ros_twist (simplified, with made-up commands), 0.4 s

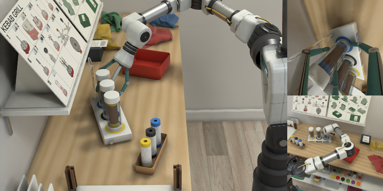R 702 -150 91, 54 32 -78, -77 55 -31, 68, tips 0 -27 202, 56 32 200, -25 16 200. Base. Camera 401 1330 1042, 8 -84 -54, -100 -6 -5

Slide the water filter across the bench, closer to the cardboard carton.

twist: {linear: {x: -0.003, y: -0.003, z: 0.000}, angular: {x: 0.00, y: 0.00, z: -0.08}}
gripper: {position: 0.053}
thumb: {thumb_x: 0.000, thumb_y: 0.000, thumb_z: 0.000}
index: {index_x: 0.000, index_y: 0.000, index_z: 0.000}
middle: {middle_x: 0.001, middle_y: 0.000, middle_z: 0.001}
cmd_vel: {linear: {x: 0.000, y: 0.000}, angular: {z: 0.000}}
